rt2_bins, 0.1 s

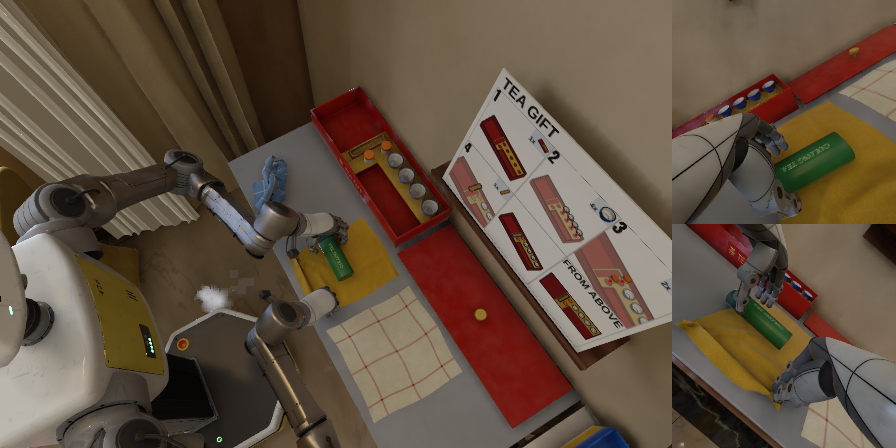R 470 -79 20, 0 0 -100, 99 12 0, 0, tips 18 47 136, 26 57 137, 8 56 137, -11 52 131. L 570 61 47, 0 -17 -99, -100 3 0, 67, tips 12 -9 134, 25 -92 135, 6 -93 135, -11 -93 131. Base. Camera 448 -347 1169, 14 37 -92, 88 -48 -6

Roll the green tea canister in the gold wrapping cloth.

0 128 128 128 128 128 128 255 128 128 128 128 128 128 128 128 128 128 128 128 128 128 125 128 128 128 90 128 128 128 128 128 128 128 128 128 128 128 128 128 128 128
